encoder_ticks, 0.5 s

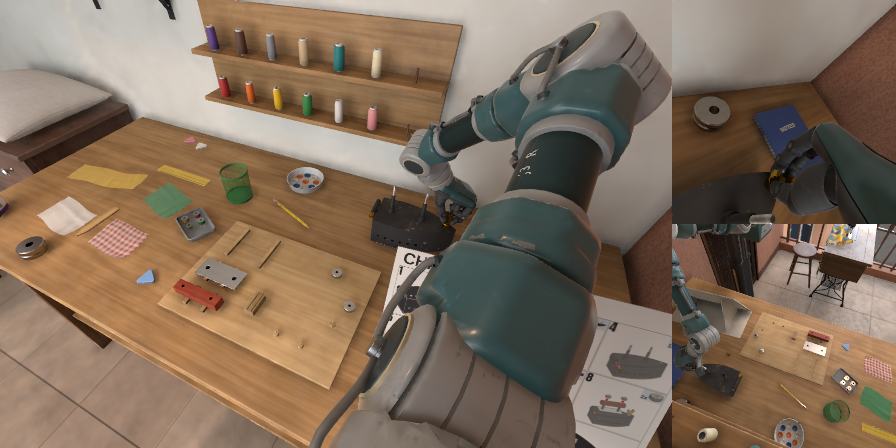R joints 17 110 -69 86 85 -67 133, 145 -709 111, -2 2 -100, -81 -58 0, 3, tips 15 38 124, 24 56 125, 5 57 126, -10 42 56, -22 42 51. Torso joints 734. Base. Head -60 45. Camera 92 -80 658, 36 -61 -71, -86 -51 0
2243,3298,1262,3025,3014,1290,3561,3,15,38,124,24,56,125,5,57,126,-10,42,56,-22,42,51,734,0,0,2048,1370,2556

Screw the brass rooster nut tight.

2244,3298,1263,3024,3013,1291,3562,11,16,33,125,24,59,125,5,60,125,-11,42,56,-21,41,52,734,0,0,2048,1371,2556
